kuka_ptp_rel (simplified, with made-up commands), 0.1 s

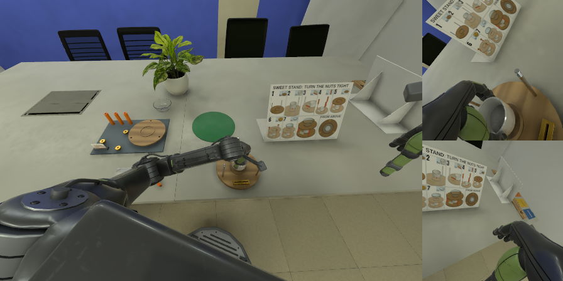R joints 112 71 -89 127 -108 99 -100, 418 -323 334, -1 1 -100, 87 -50 -1, 96, tips 15 -12 123, 21 106 124, 4 106 125, -13 107 122, -28 104 102. L joints 37 19 -57 110 15 -87 46, 452 17 73, 0 2 -100, -96 27 1, 61, tips 15 -10 124, 24 -85 125, 6 -86 125, -10 -43 56, -22 -41 51. Torso joints 408. Base. Head 20 50. Camera 94 25 623, 60 22 -77, 34 -94 0

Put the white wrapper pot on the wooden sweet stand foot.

L: PTP_REL {A1 -0.17, A2 -0.02, A3 -0.10, A4 -0.20, A5 -0.19, A6 0.28, A7 0.03}
L: GRIP(45.8)
